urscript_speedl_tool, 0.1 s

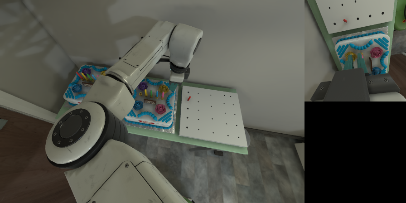R 97 431 292, 0 100 0, -18 0 -98, 16. Base. Head 10 64. Camera 579, 0 90 44, 100 0 0

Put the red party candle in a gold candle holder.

speedl(in_tool([0.222, -0.036, 0.072, 0.00, 0.00, 0.00]), a=5)
rq_move(211)
set_base([0.000, 0.000, 0.00])
set_head([0.00, 0.00])
